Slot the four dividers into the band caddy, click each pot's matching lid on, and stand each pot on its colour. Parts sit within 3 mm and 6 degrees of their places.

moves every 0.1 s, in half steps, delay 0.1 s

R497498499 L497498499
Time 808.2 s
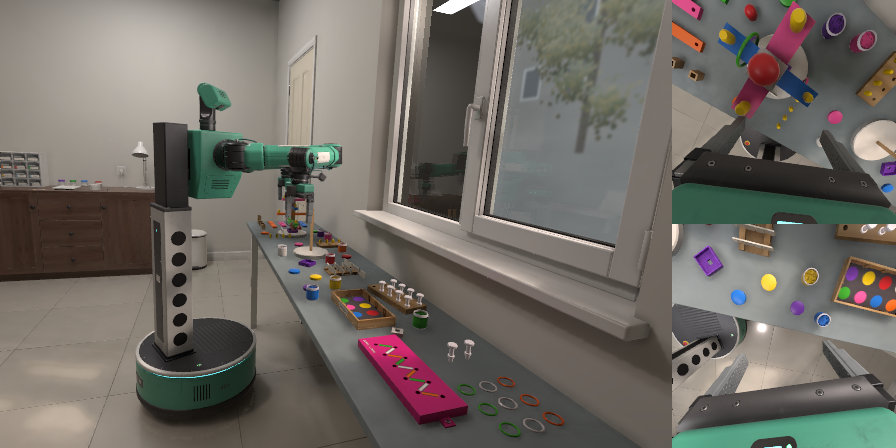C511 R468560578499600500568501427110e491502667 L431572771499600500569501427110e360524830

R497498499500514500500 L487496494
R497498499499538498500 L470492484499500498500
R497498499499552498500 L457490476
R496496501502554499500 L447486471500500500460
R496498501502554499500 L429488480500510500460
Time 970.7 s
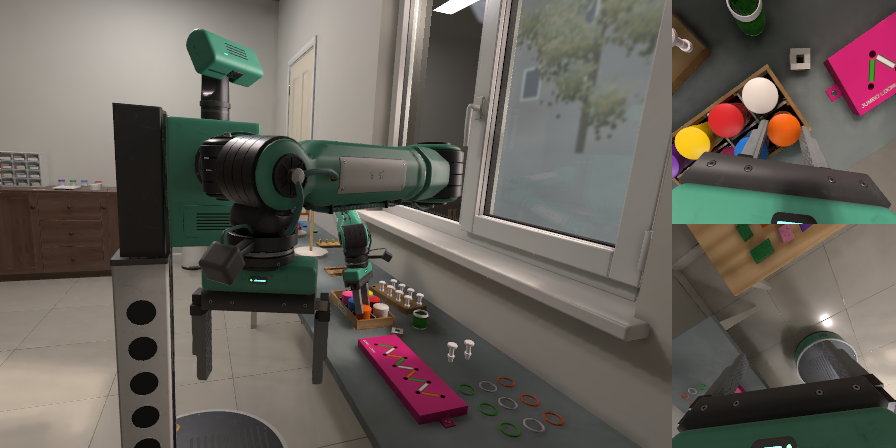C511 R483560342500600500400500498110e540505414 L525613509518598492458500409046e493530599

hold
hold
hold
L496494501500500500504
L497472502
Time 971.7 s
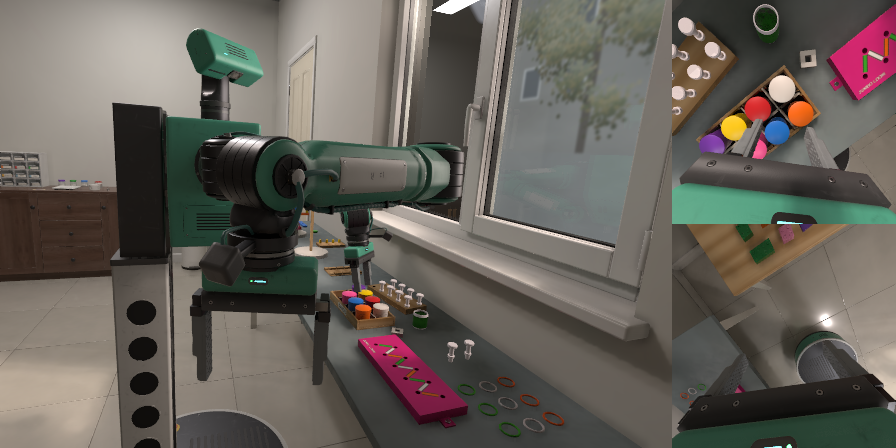C511 R483560342500600500400500498110e540505414 L525598521515598491450500414062e489521609

L494452617502524503500e440454583
L493454615505524504500e435460579
L492454618505524504500e429464574
Re501498504 L494454617504524502500e429468567
L494454620505524504500e426474562
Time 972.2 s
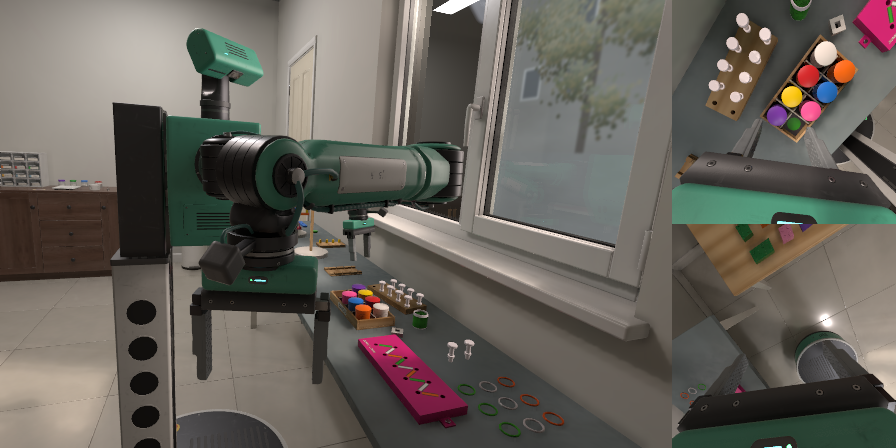C511 R483560342500600500400500498110e540505414 L523585553510599490431500428062e471509633

L492456618505524504500e427480553
L494454617504524502500e431476544
L494456617505524504500e431480541
L495454619505524504500e437482532
L494454620504524502500
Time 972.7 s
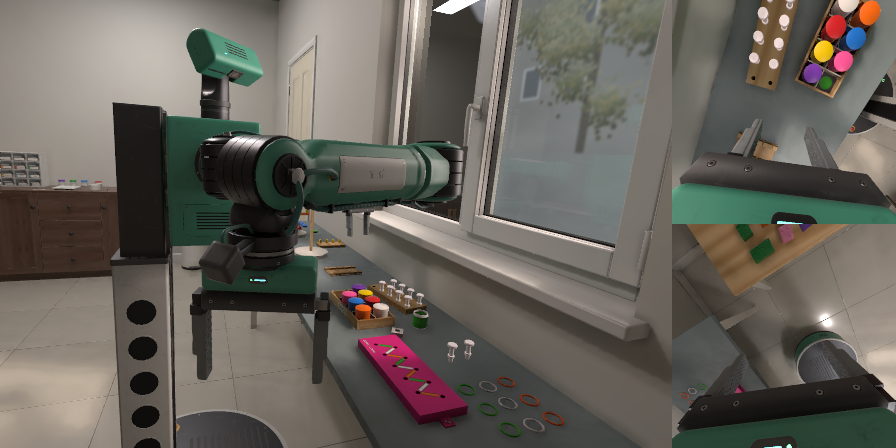C511 R483560342500600500400500498110e540505414 L522572586505600492416500446062e450503648

L492454618506524501500
L495452619506526501500
L494456617507526503500e463488513
L494456617507524503500e468484509
L494454617506524501500e471484507
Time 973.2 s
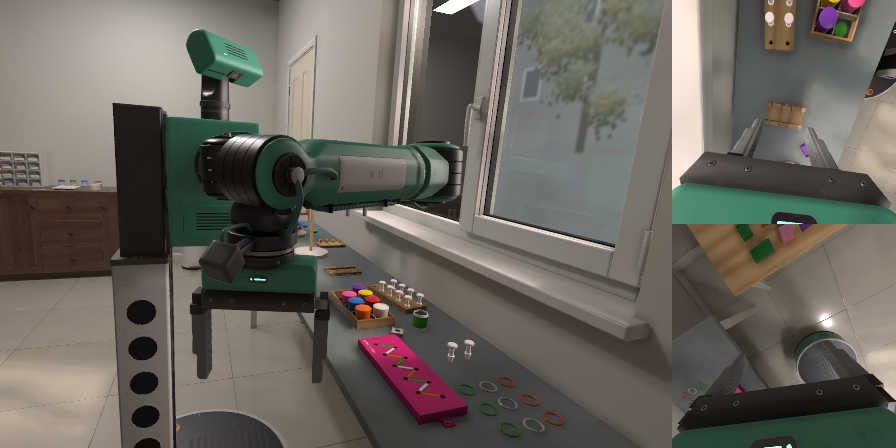C511 R483560342500600500400500498110e540505414 L521560619501600495405499467062e435499655

L495458612506522501500
L495462597504520499500
L496468580504518499500
L495474561504512499500
L497482543504508499500
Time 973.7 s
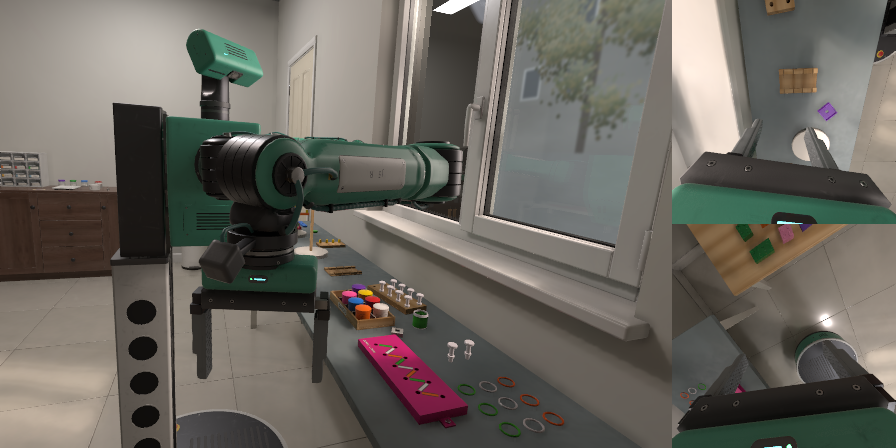C511 R483560342500600500400500498110e540505414 L521550646500600498401499486062e428497656

L498490523
hold
hold
hold
hold
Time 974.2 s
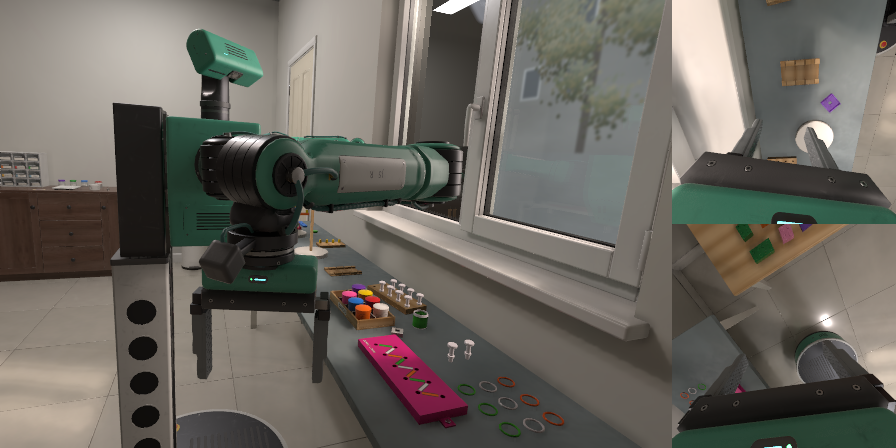C511 R483560342500600500400500498110e540505414 L521548650500600500401500488062e427497656

hold
L498498497
hold
L499498498
hold
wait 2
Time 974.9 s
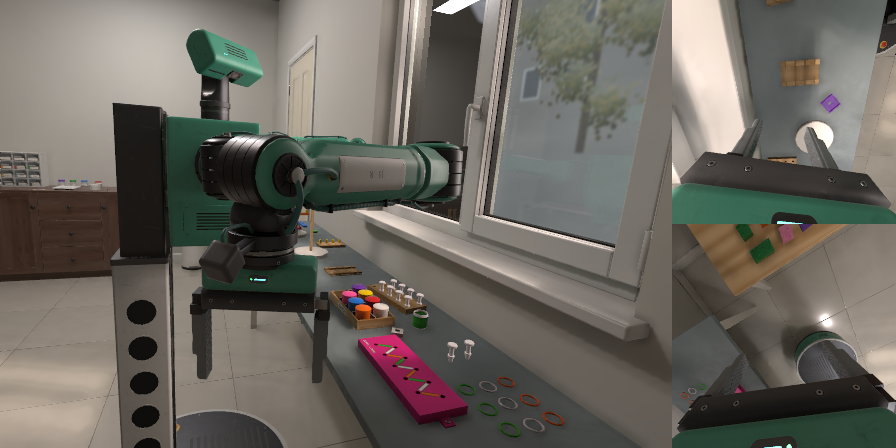C511 R483560342500600500400500498110e540505414 L521548650500600500401500488062e428497656

B500503500
B500509500
B500516500
B500522499
B500528499
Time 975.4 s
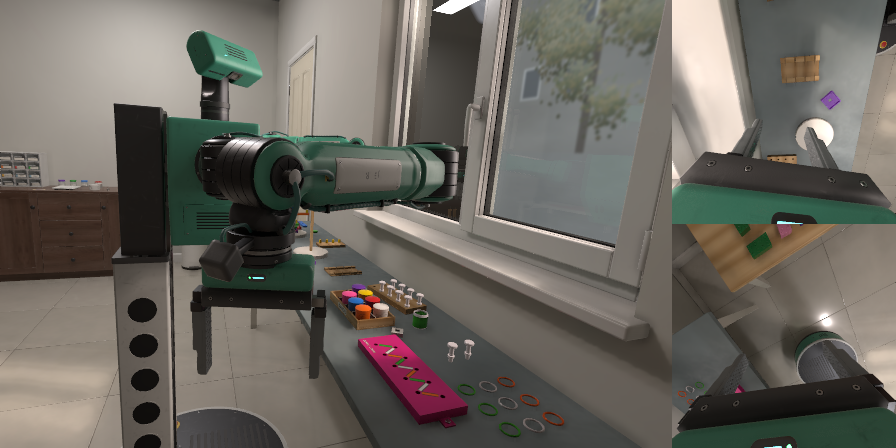C511 R481560346500600500400500498110e539505417 L519548654500600500401500488062e426497660

B500533499
B500539500
B500544499
B500549499
L497500502 B500554499
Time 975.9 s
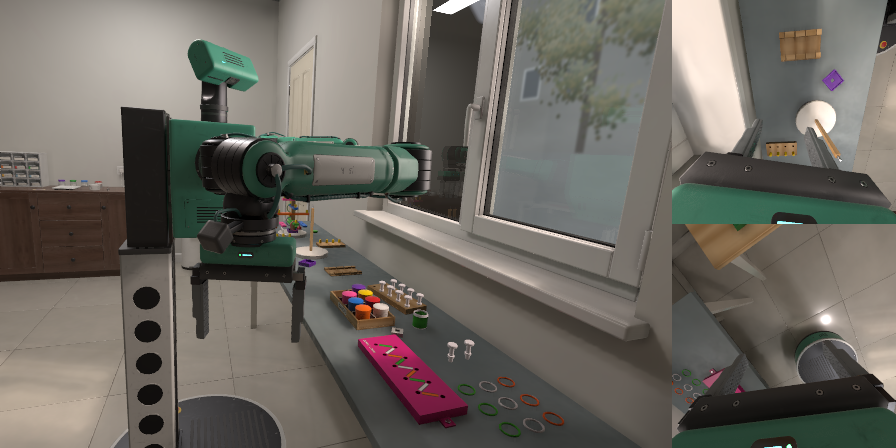C511 R473560366500600500400500499110e532505435 L513548673500600500401500489062e420497678

B500558499
B500560499
B500564499
B500566499
B500569499
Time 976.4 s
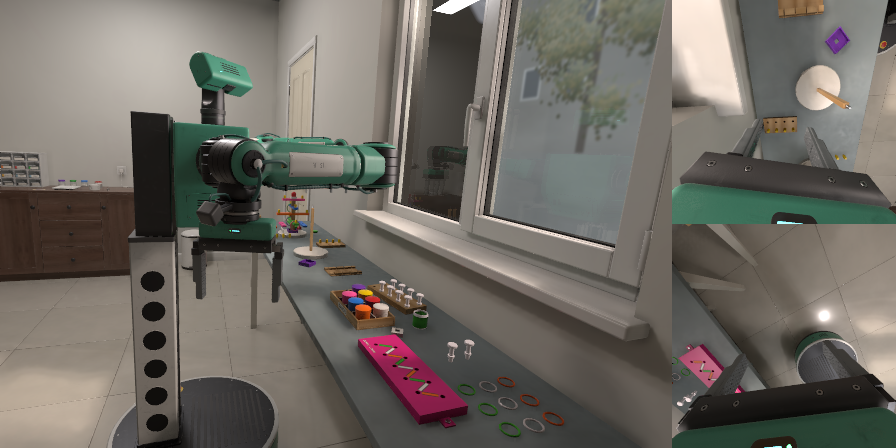C511 R461560398500600500400500499110e521505465 L502548705500600500401500489062e410497709

B500571499
B501571498
B501572498
B500572499
B499571499
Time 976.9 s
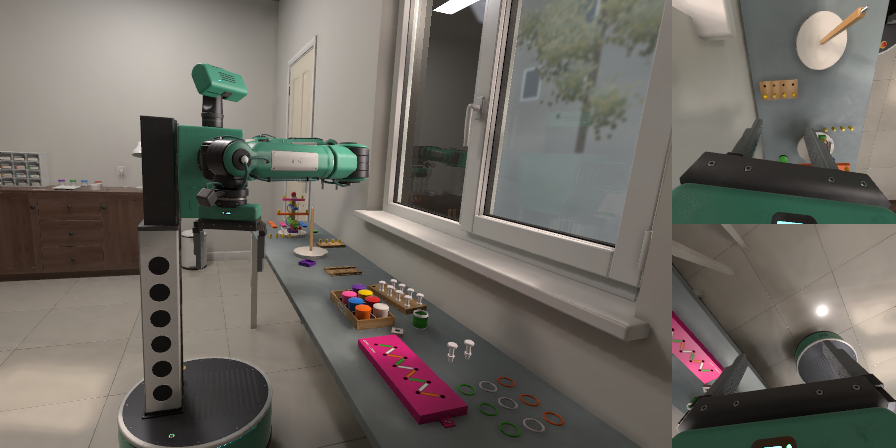C511 R448560435500600500400500499110e508505502 L490548742500600500401500490062e399497746

B500570499
B500568499
B500565499
B500562498
B500559498
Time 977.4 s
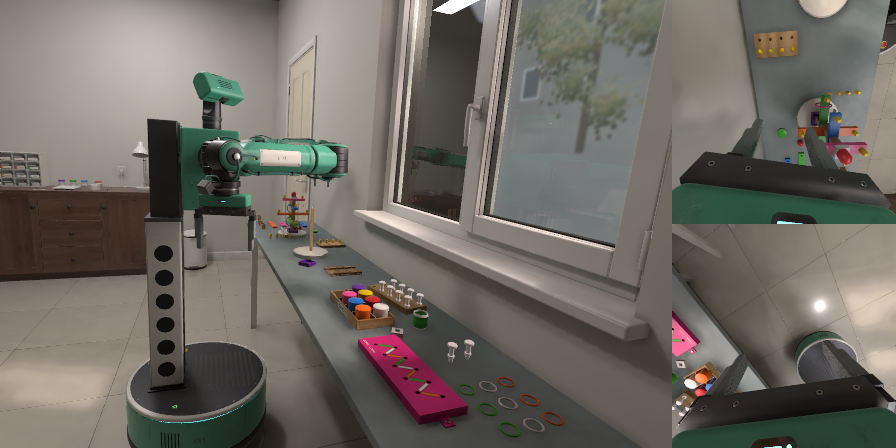C511 R435560471500600500400500500110e495505537 L478549777500600500400500490062e386497782

B500555499
B500550500
B500546499
B501541499
B501535499
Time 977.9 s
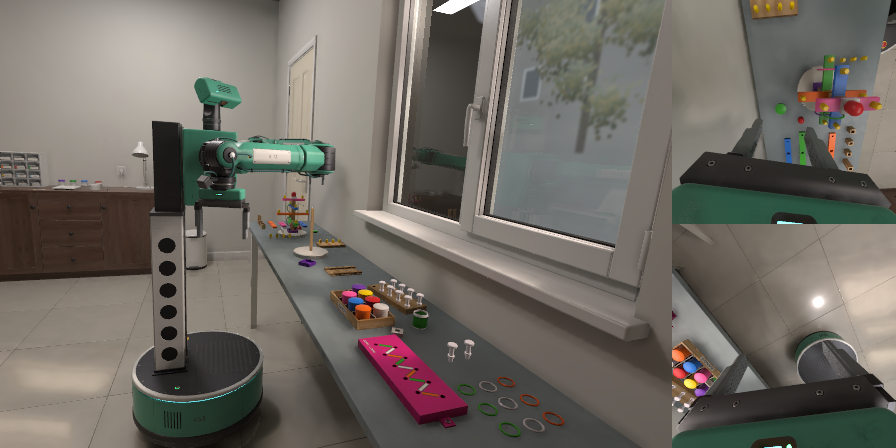C511 R425560497500600500400500500110e485505565 L470548804500600500400500491062e378497810

B500529500
B499524500
B500518500
B500511499
B500505500
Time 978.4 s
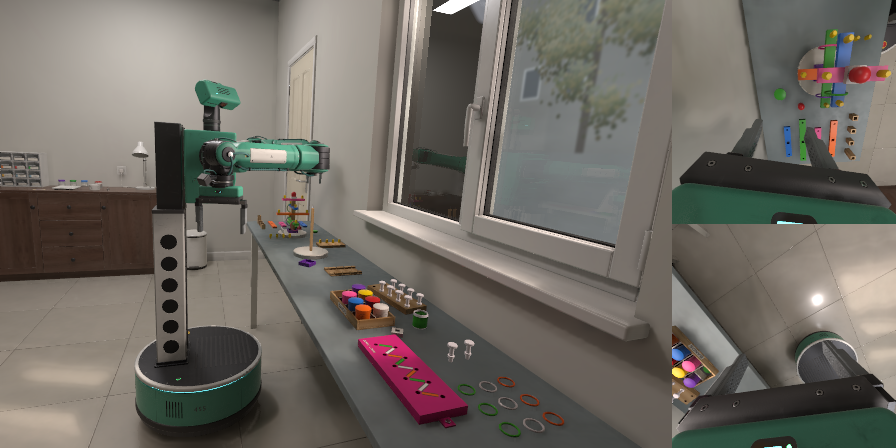C511 R420560510500600500400500500110e480505579 L466548817500600500400500491062e373497825

hold
hold
hold
hold
hold
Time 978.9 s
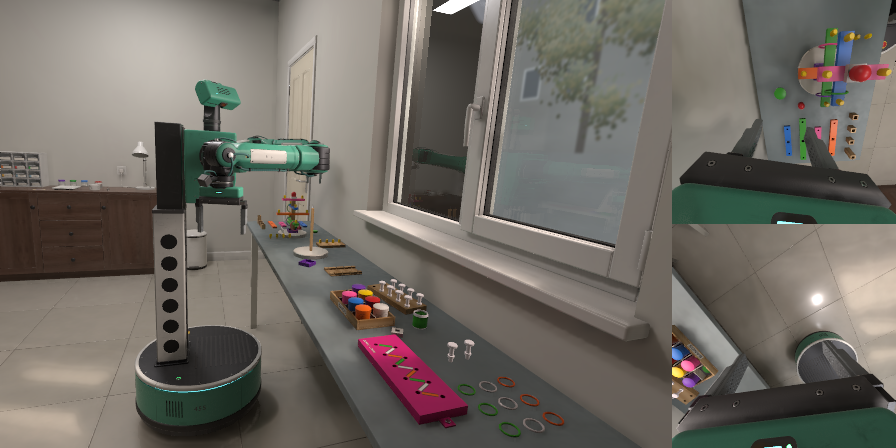C511 R420560510500600500400500500110e480505581 L466548817500600500400500491062e373497826

L498522501
L501546502
L503574505
L503594508
L503604508e513530498
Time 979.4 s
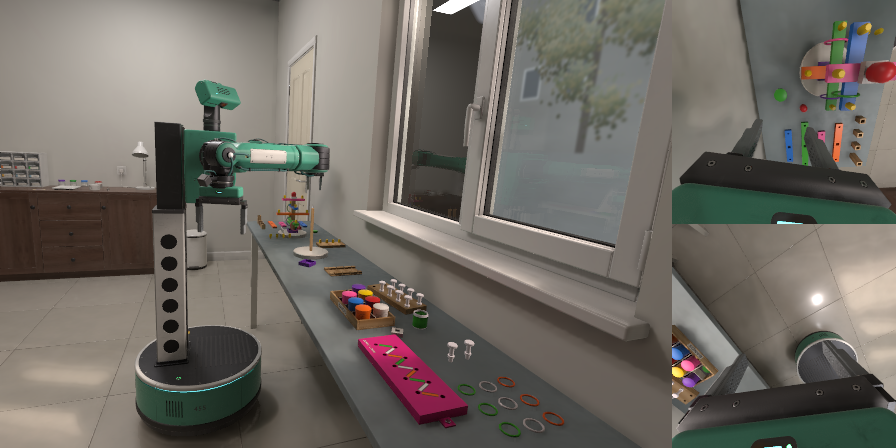C511 R420560510500600500400500500110e480505581 L467561818500600500400500491062e374500826

L503608508
L503608505
L502608506
L503604508e523540492
L503598505e527534489
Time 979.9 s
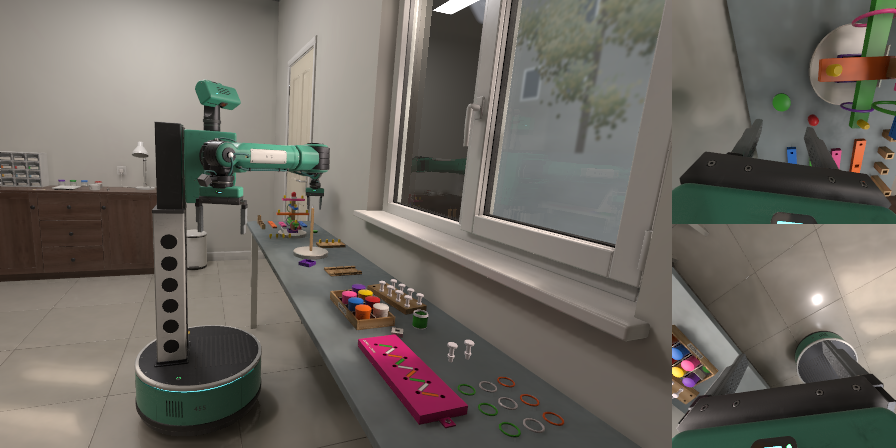C511 R420560511500600500400500500110e480505581 L468591820499600500400499491062e377511825

L502582503
L499568503
L498550501
L498536501
L500518500
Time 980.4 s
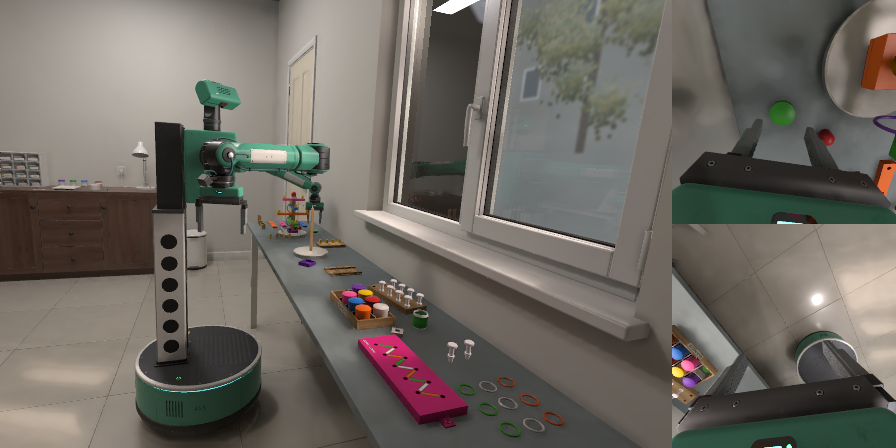C511 R420560511500600500400500500110e480505580 L468611820500600500400500491062e382520823

hold
hold
L497498499
L497502499
L501518497
L503534493
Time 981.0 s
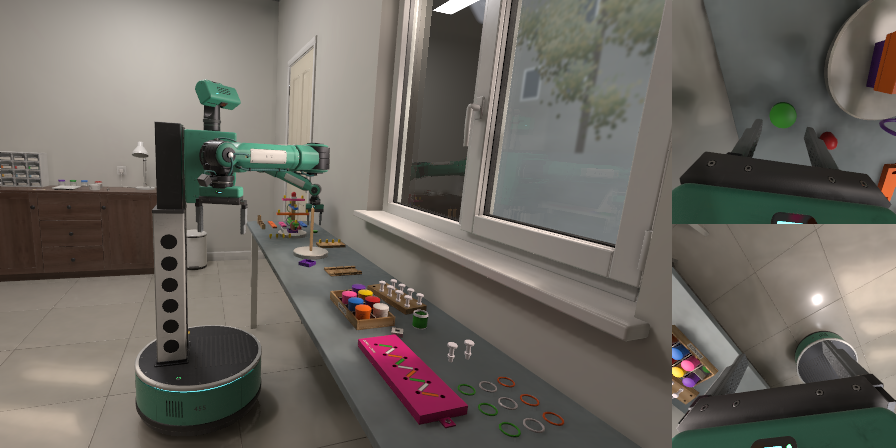C511 R420560510500600500400500500110e480505580 L468613820500600500400500491062e382521823

L501540494
L499536498
L499526498501500497500e513510494
L499516498
hold
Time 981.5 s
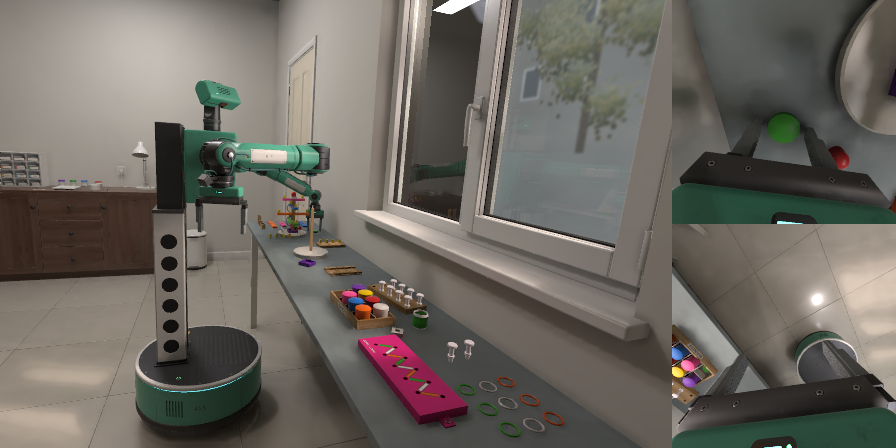C511 R420560511500600500400500500110e480505581 L469623819500600500400500491062e385525821

L498500501
L498498501500500500472
hold
hold
hold
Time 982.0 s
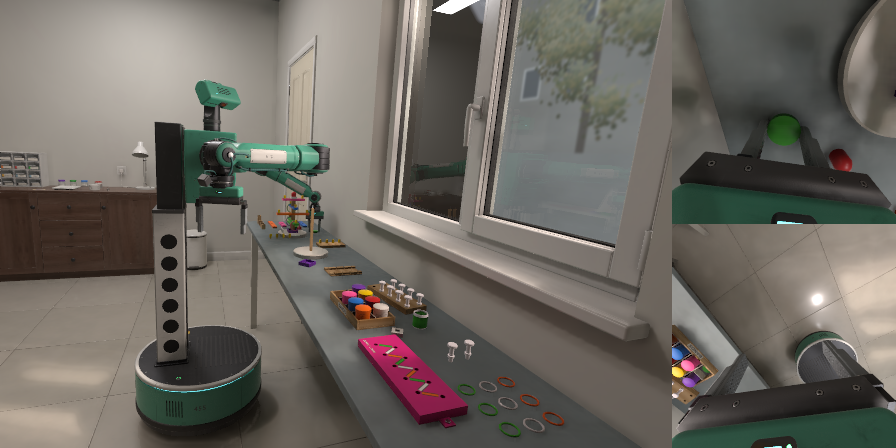C511 R420560511500600500400500500110e480505580 L469624819501600500400501491046e386526821

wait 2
L497474499
L499444498501498502500
L499414496500494500500
L501392490498490501500e488456511
L502382484498486501500e491450508
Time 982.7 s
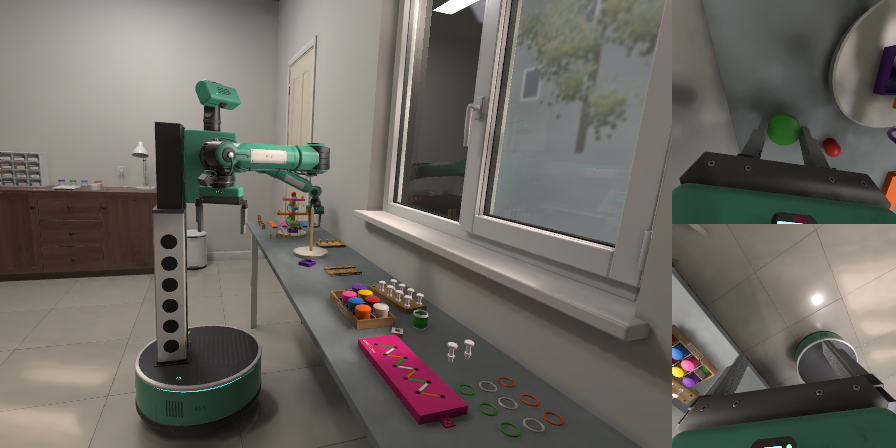C511 R420560511500600500400500500110e480505580 L469613819500600501401501489046e383521823

L504380478500484500500e492450506
L505380472500486500500e498456501
L507384467498486501500e508456497
L509384460498484501500
L512388456500486500500
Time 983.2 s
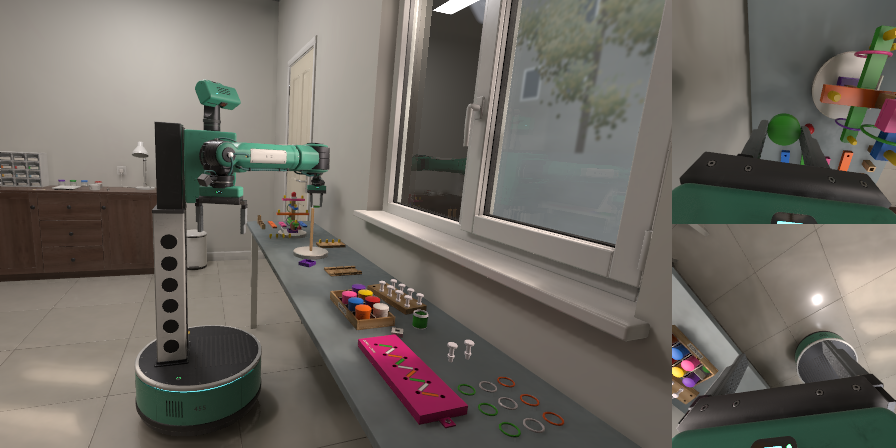C511 R420560511500600500400500500110e480505581 L471580813500600500403500475046e380507824

L513392448500486500500
L515400437500484500500e532458483
L521416421498484501500e542456477
L526436406498486501500
L530464393500486500500
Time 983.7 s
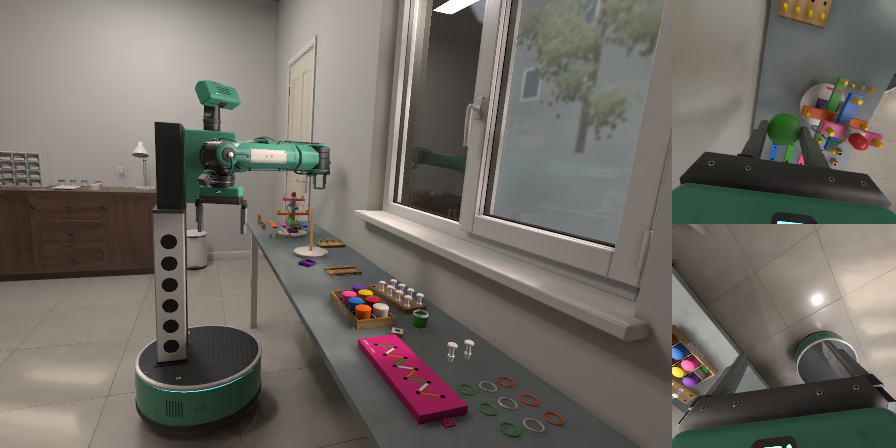C511 R420560511500600500400500500110e480505581 L476552796500600500408500461046e386496821

L534488388500486500500
L533502387498486501500e571490455
L530504393498486501500e565490454
L526502406499488498500e556492458
L521502423499490498500
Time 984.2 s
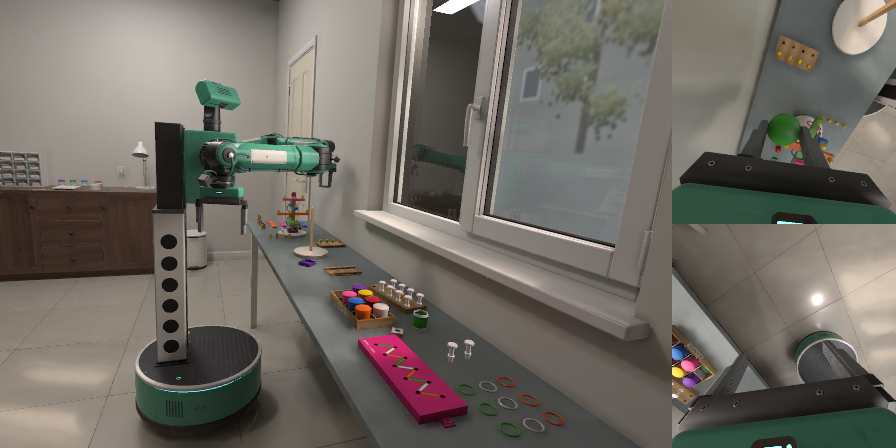C511 R421560510500600500400500500110e480505581 L486548766499600500414500449046e403492810

L514504442500492500500
L509504460500494500500
L504502481
hold
L497498502
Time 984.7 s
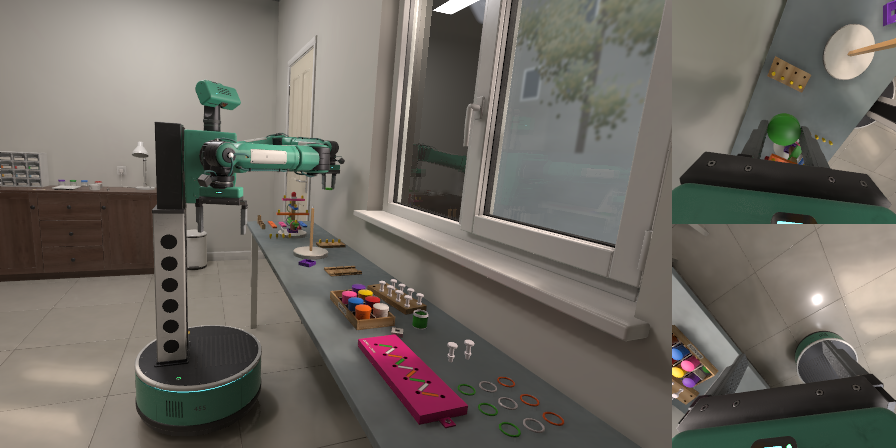C511 R421560510500600500400500500110e480505581 L490550751500600501418500443046e412491803

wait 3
L497498502
hold
hold
L497498502
hold
hold
B500499500
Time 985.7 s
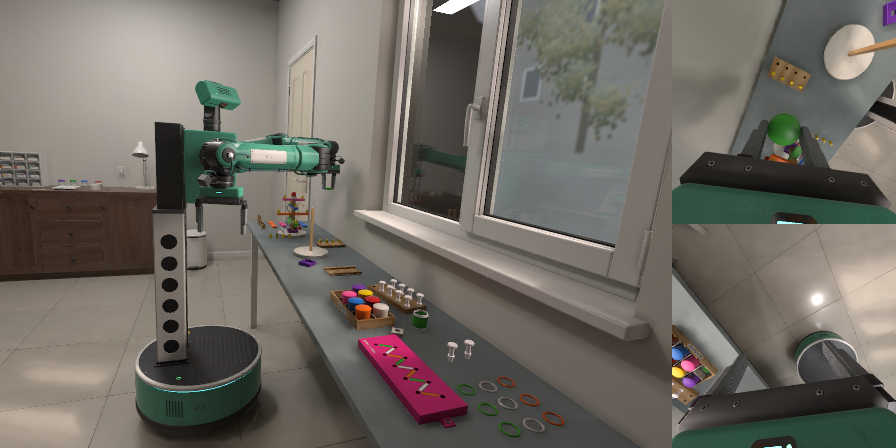C511 R420560510500600500400500500110e480505580 L490549752500600501418500443046e412491803

B500494500
B500488500
B500482500
B500477500
B500471501
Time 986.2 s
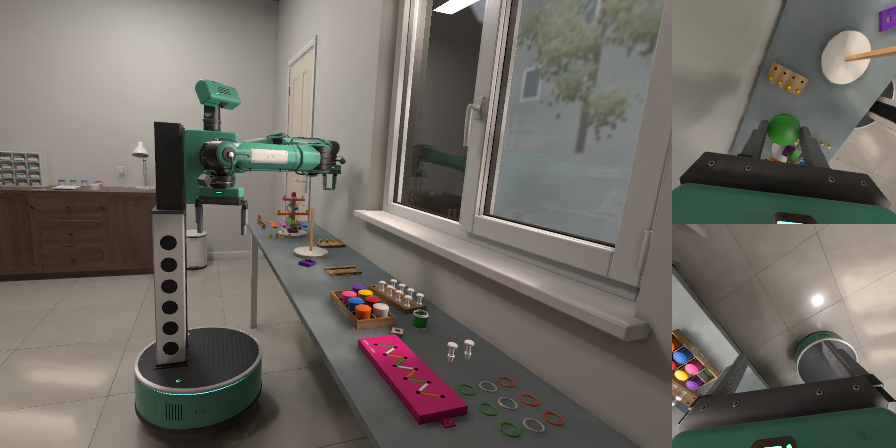C511 R422560505500600500400500500110e481505576 L492550746500600500418500443046e413491798

B500465501
B500460501
B500455500
B499451500
B499446501
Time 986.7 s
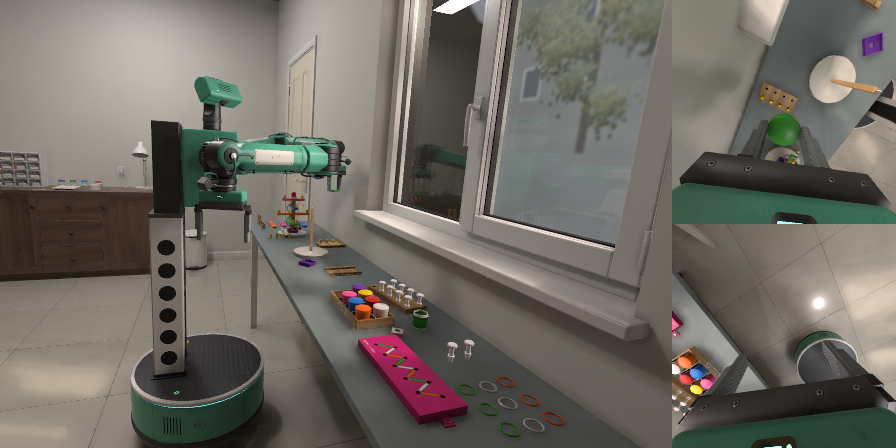C511 R429560484500600500400500500110e488505557 L498550726500600500418500443046e419491780

B500443501
B500439500
B500436501
B500433501
B500432501
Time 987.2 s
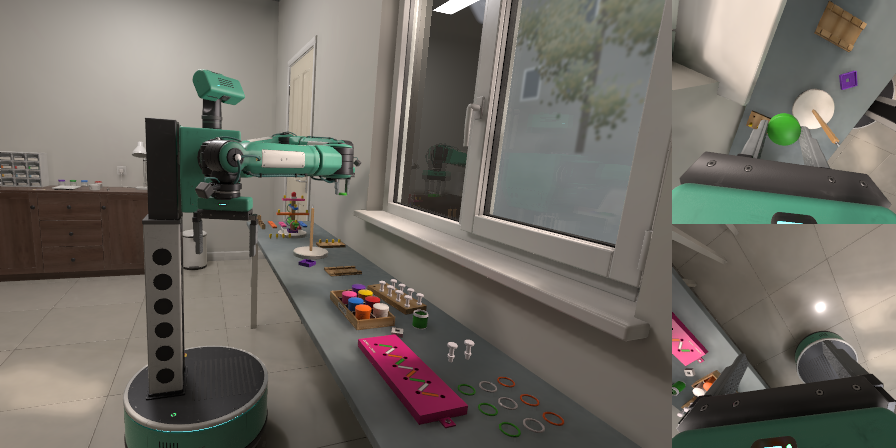C511 R441560453500600500400500500110e498505526 L508550694500600501418500442046e429491748

B499430501
B499429501
B500427501
B500428501
B500429500
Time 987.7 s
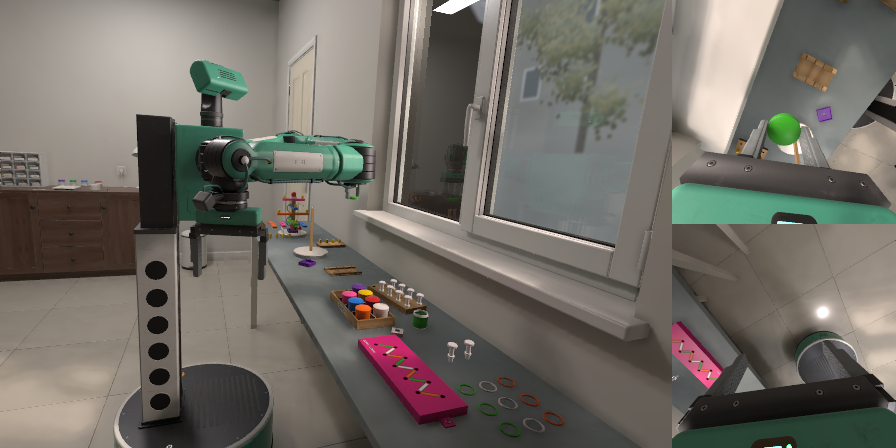C511 R454560415500600500400500499110e511505490 L520549657500600501418500442046e441491712

B500430500
B500430501
B500433501
B499436501
B499439501
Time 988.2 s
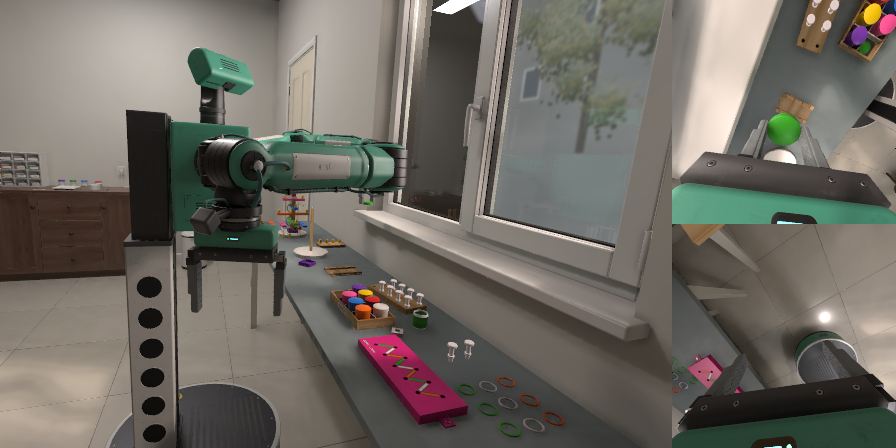C511 R467560379500600500400500499110e524505453 L533549621500600501419500442046e453491675

B500443501
B500446501
B500450501
B500455500
B500459500
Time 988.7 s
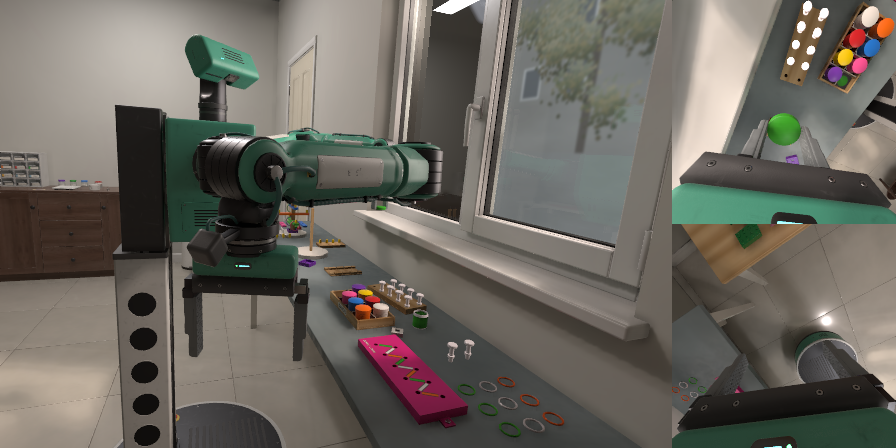C511 R477560351500600500400500499110e534505424 L542549593500600501419500442046e463491646

B500464501
B500470501
B500476500
B500481500
B500487500
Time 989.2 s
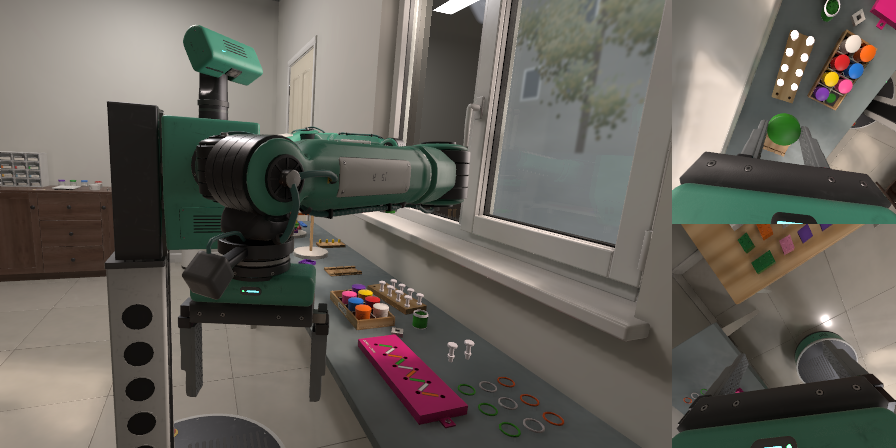C511 R483560334500600500400500499110e540505407 L548549577500600501419500442046e469491628

B500493500
hold
hold
hold
hold
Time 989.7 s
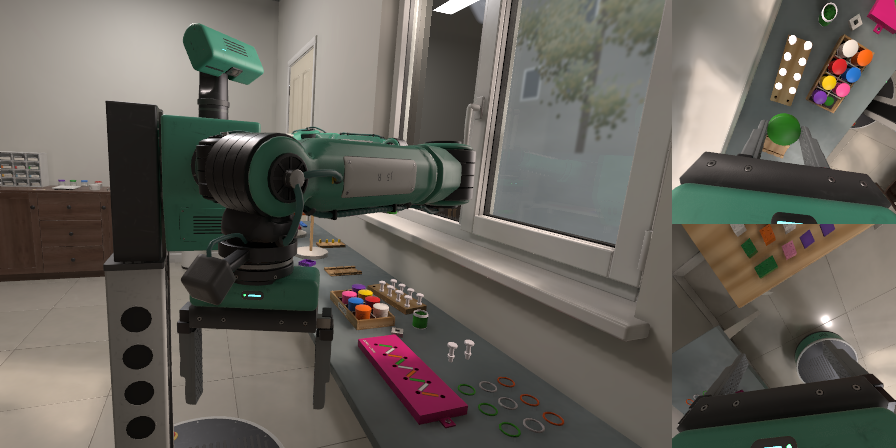C511 R483560332500600500400500499110e542505403 L549550575500600500419500442046e470491625

hold
hold
hold
hold
L505514482500494500500
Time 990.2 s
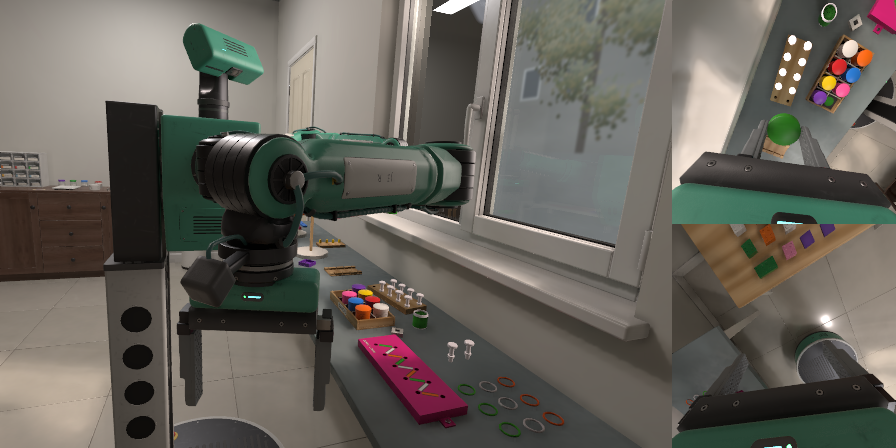C511 R484560332500600500400500499110e542505403 L549549574500600501419500442046e470491624

L513534458500488500500
L520552433500484500500
L525564418499480498500e555526449
L526572410499478498500
L528572409499476498500
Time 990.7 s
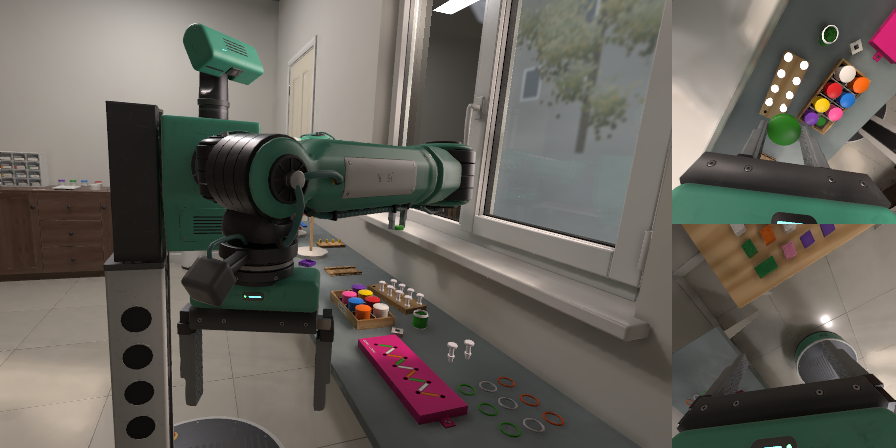C511 R484560332500600500400500499110e542505403 L554563558500600501428500431046e479496616

L527574407499476498500
L527574407500476500500e555540420
L527574407500476500500e550540416
L527572407499476498500e546546414
L528572412499476498500e538548412
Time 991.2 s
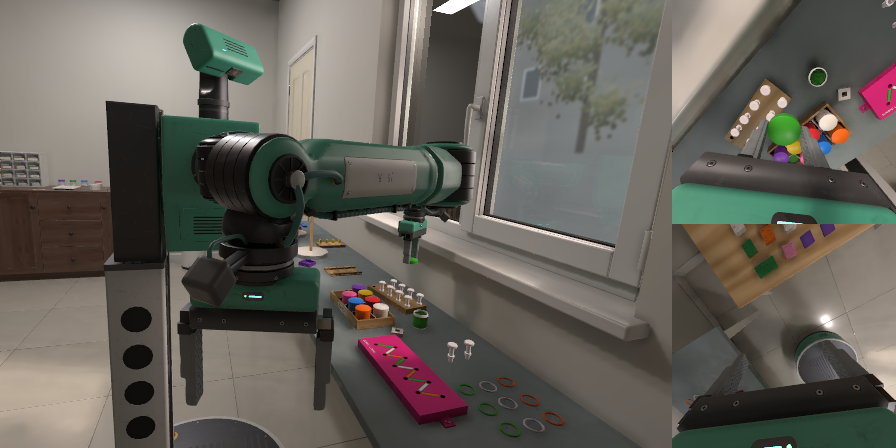C511 R484560332500600500400500499110e542505403 L562584532499600501446500416046e494507596

L525570416499478498500
L521562428499486498500
L517554443499494498500
L510544462
L504534478
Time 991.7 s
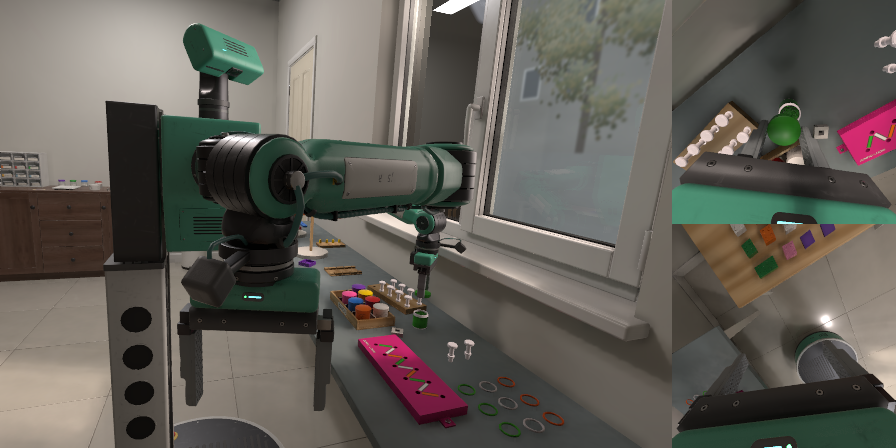C511 R484560332500600500400500499110e542505403 L569601512499600500458500409046e502519574

L502518492
hold
hold
L496496501
L496500501
L492516503
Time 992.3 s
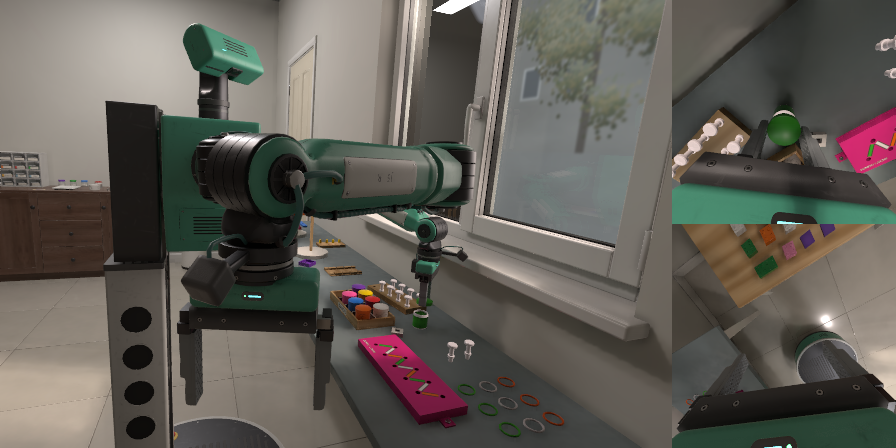C511 R484560332500600500400500499110e542505403 L569605510500600500458500409046e502523570

L488532503
L488534503e498516494
L492530503
L494524502
L496522501
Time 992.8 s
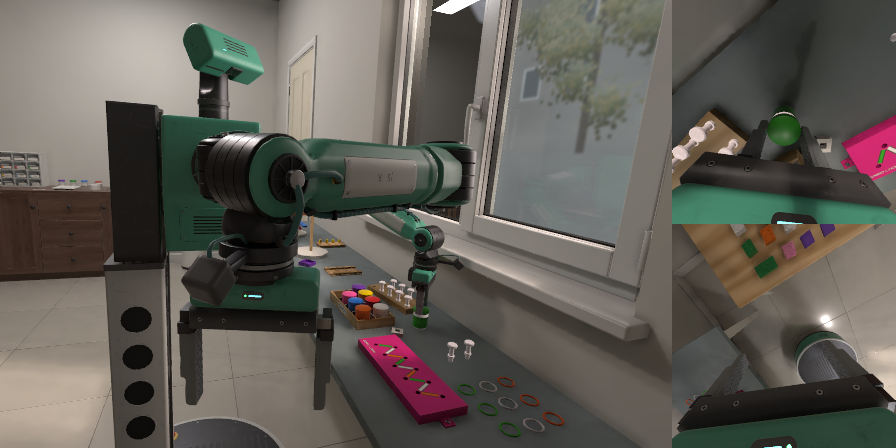C511 R484560332500600500400500499110e542505403 L568613510500600500458500409046e502526569

L498520501
L497524502
L497524502
hold
hold
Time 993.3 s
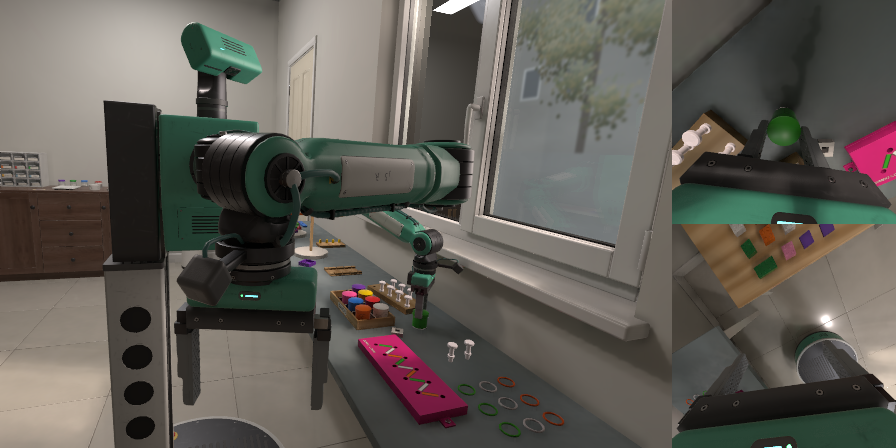C511 R483560332500600500400500499110e542505404 L568615510501600500458500409046e502528569

L497484502
L494444502
L481406511e500438539
L458396523e495426557
L434420545
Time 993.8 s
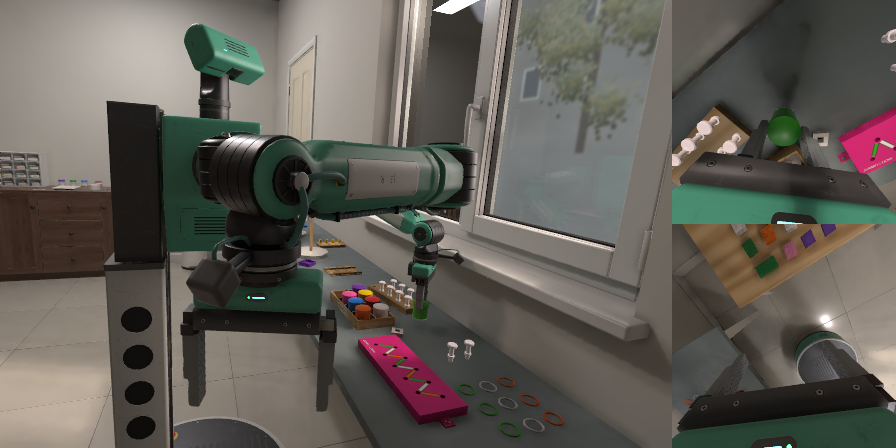C511 R484560332500600500400500499110e542505403 L566605511500600500458500409046e502521574

L412454559
L400480570
L395492570e454480596
L395498570501498502500e450480587
L395500570e444488586
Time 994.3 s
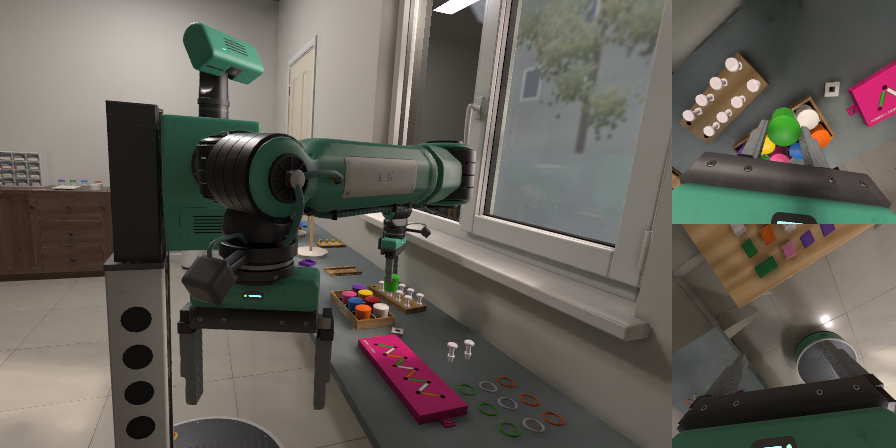C511 R484560332500600500400500499110e542505403 L544593526501600500458500409046e492510600

L399500568e439492582
L404502565e440494572
L415508557e445496561
L430514547
L452522532
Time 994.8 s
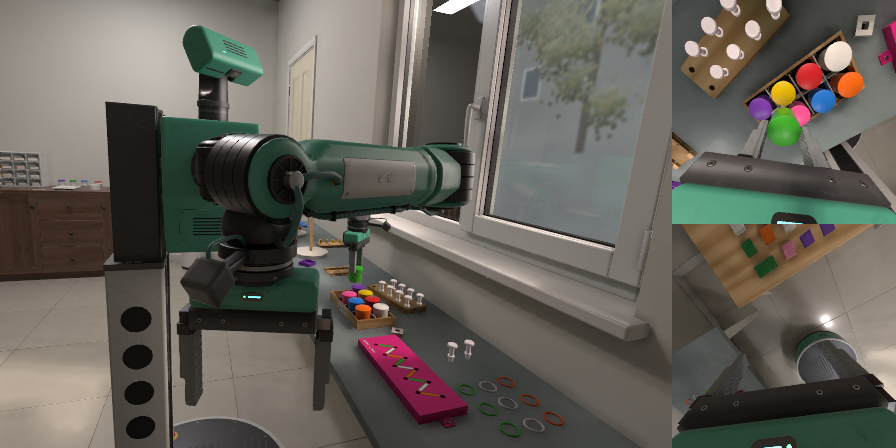C511 R484560332500600500400500499110e542505403 L518594544500600500459500409046e476507621

L471528517
L488516508
L495504503
hold
hold
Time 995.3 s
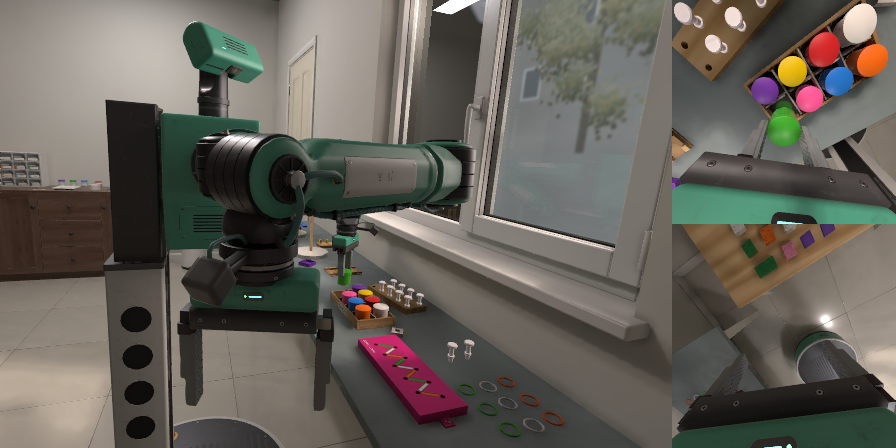C511 R484560332500600500400500499110e542504403 L511598548500600500459500409046e471510626

hold
L498522504
L496544505499502498500
L495556503
L497556502e509530489
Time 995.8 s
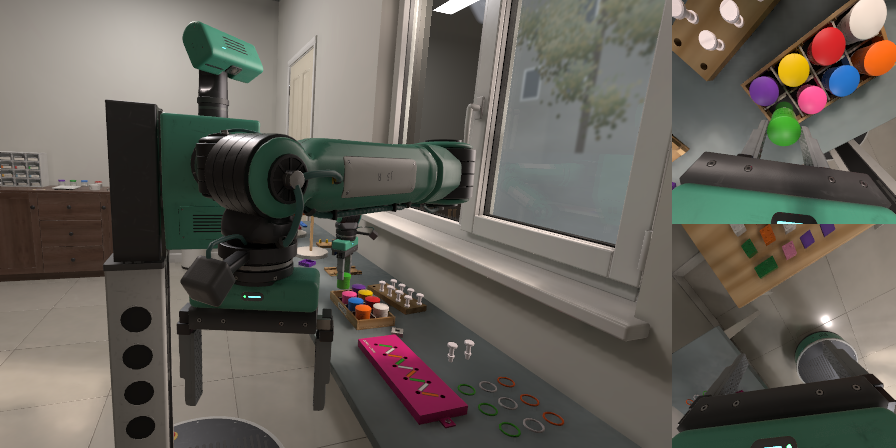C511 R484560332500600500400500499110e542504403 L510603549500600500458500409046e471513626

L498544501
L499524498
L497508499
hold
hold
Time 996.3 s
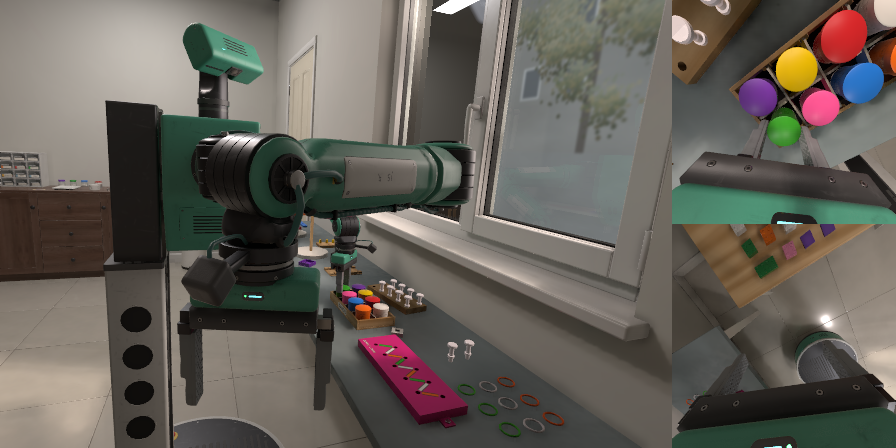C511 R484560332500600500400500499110e542505403 L510613549500600500458500409046e472518624

hold
L498500501500500500512
hold
hold
hold
L498486501
